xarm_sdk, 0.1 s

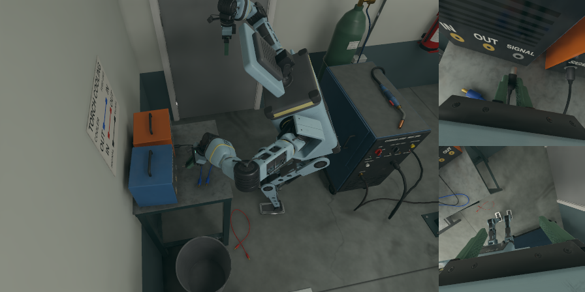R 389 -250 1235, 0 0 -100, 0 -100 0, 110. L 572 263 885, 57 12 -81, 20 -98 0, 17. Base. Camera 385 1009 2049, 2 -60 -80, -100 -3 -1
right.set_servo_cartesian([389.4, -249.9, 1234.8, -179.8, -0.1, 0.1])
right.set_gripper_position(850)
left.set_servo_cartesian([571.5, 263.4, 885.2, -179.9, -35.8, 11.7])
left.set_gripper_position(128)
base.move(0.0, 0.0, 0.0)

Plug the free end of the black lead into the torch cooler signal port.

right.set_servo_cartesian([389.7, -250.0, 1234.8, -179.8, -0.1, 0.1])
left.set_servo_cartesian([581.5, 264.3, 878.2, -179.8, -35.3, 9.1])
left.set_gripper_position(0)
